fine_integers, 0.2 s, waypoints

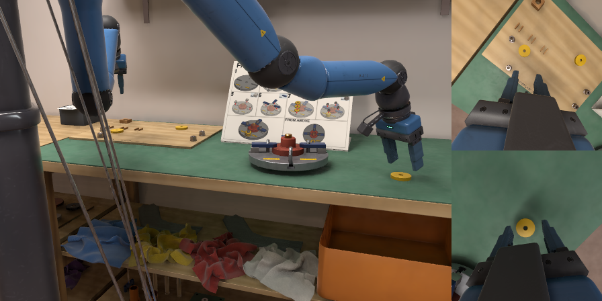R 733 -217 48, 37 -1 -93, -1 -100 0, 62. L 231 572 179, 14 41 -90, 95 -32 0, 35. Base. Camera -116 -852 337, 46 85 -26, 88 -48 -1
73293,-21701,4791,30790,-106,5969,6200,23072,57184,17886,-23052,-16465,-5305,3470,0,0,0

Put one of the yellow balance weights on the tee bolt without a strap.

73661,-21533,4735,30787,-17,6052,6200,21764,57350,17857,-22993,-16458,-5281,3470,3,4,6
